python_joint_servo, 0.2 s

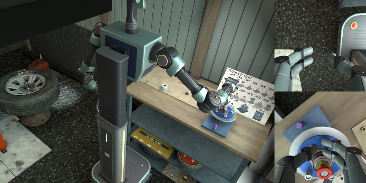R joints -4 59 90 63 -83 -59, 413 -522 996, 5 7 -100, 52 85 9, 9, tips 0 -13 145, 12 13 146, -12 12 147. L joints -32 8 72 0 -41 89, 104 330 659, -2 12 -99, -8 -99 -12, 30, tips 0 24 145, 12 -23 147, -12 -23 147. Torso joints 886. Base. Camera -889 -730 2028, 64 45 -62, 61 -79 6
right.servo_j([-0.072, 1.030, 1.571, 1.101, -1.450, -1.029])
right.gripper.move(0.009)
right.move_thumb(0.000, -0.013, 0.145)
right.move_index(0.012, 0.013, 0.146)
right.move_middle(-0.012, 0.012, 0.147)
left.servo_j([-0.563, 0.145, 1.264, 0.003, -0.722, 1.562])
left.gripper.move(0.030)
left.move_thumb(0.000, 0.024, 0.145)
left.move_index(0.012, -0.023, 0.147)
left.move_middle(-0.012, -0.023, 0.147)
torso.move(0.886)
base.move(0.000, 0.000, 0.000)

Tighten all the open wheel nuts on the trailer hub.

right.servo_j([-0.075, 1.033, 1.573, 1.105, -1.448, -1.027])
right.gripper.move(0.012)
right.move_thumb(0.000, -0.015, 0.146)
right.move_index(0.012, 0.015, 0.147)
right.move_middle(-0.012, 0.014, 0.147)
left.move_thumb(0.000, 0.024, 0.146)
